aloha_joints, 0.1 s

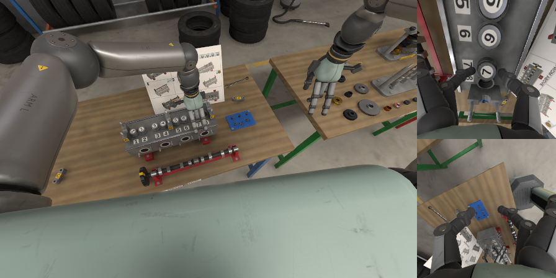R joints 122 65 -127 100 -80 11 -48, 492 -444 314, -1 0 -100, -99 17 1, 42, tips 0 -31 145, 23 103 129, 0 29 147, -23 102 129. L joints 88 3 -114 70 -64 6 -12, 566 -8 149, 1 -4 -100, 99 16 0, 41, tips 0 31 145, 23 -103 129, 0 -28 146, -23 -99 132. Torso joints 858. Base. Camera 118 -12 784, 44 -6 -90, -13 -99 0
[1.539, 0.056, -1.994, 1.227, -1.119, 0.113, -0.201, 0.33, 0.000, 0.031, 0.145, 0.023, -0.103, 0.129, 0.000, -0.028, 0.146, -0.023, -0.099, 0.132, 2.126, 1.133, -2.215, 1.747, -1.403, 0.199, -0.846, 0.33, 0.000, -0.031, 0.145, 0.023, 0.103, 0.129, 0.000, 0.029, 0.147, -0.023, 0.102, 0.129, 0.858, 0.000, 0.000, 0.000]

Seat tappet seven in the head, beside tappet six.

[1.527, 0.155, -1.961, 1.317, -1.042, 0.084, -0.215, 0.33, 0.000, 0.030, 0.145, 0.023, -0.103, 0.129, 0.000, -0.028, 0.146, -0.023, -0.102, 0.129, 2.126, 1.133, -2.215, 1.748, -1.403, 0.199, -0.845, 0.33, 0.000, -0.031, 0.145, 0.023, 0.102, 0.129, 0.000, 0.029, 0.147, -0.023, 0.102, 0.129, 0.858, 0.000, 0.000, 0.000]
